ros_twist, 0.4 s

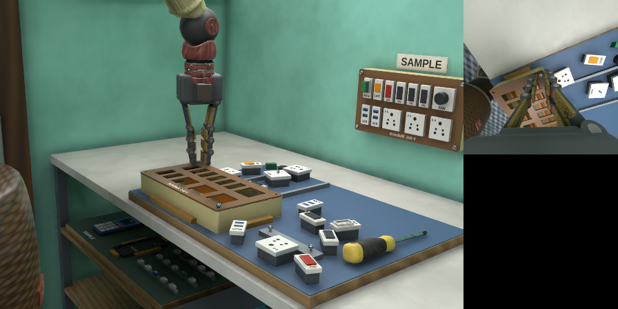R 514 308 83, 1 1 -100, 100 6 1, 15. Camera 304 -818 380, 24 94 -25, 97 -24 2

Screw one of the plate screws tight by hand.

twist: {linear: {x: 0.012, y: 0.008, z: 0.000}, angular: {x: -0.01, y: -0.02, z: 2.06}}
gripper: {position: 0.015}
